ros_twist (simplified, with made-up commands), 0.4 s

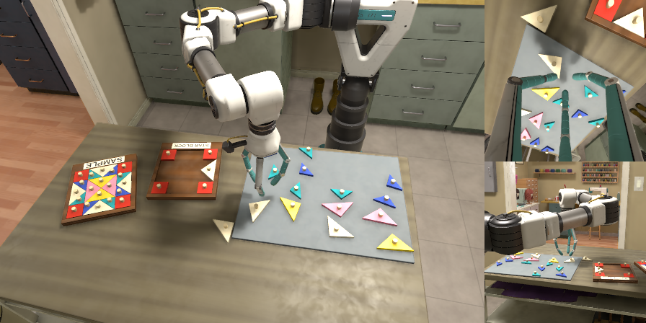R 606 -244 68, 0 0 -100, -100 -1 0, 38, tips 0 -26 200, 21 12 199, -22 13 200. Base. Camera 1143 -126 758, -65 -21 -73, -23 97 -7

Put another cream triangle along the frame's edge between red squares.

twist: {linear: {x: 0.074, y: 0.210, z: 0.000}, angular: {x: -0.01, y: 0.00, z: 0.08}}
gripper: {position: 0.038}
thumb: {thumb_x: 0.000, thumb_y: 0.000, thumb_z: 0.000}
index: {index_x: 0.000, index_y: 0.000, index_z: 0.000}
middle: {middle_x: 0.000, middle_y: 0.000, middle_z: 0.000}
cmd_vel: {linear: {x: 0.000, y: 0.000}, angular: {z: 0.000}}
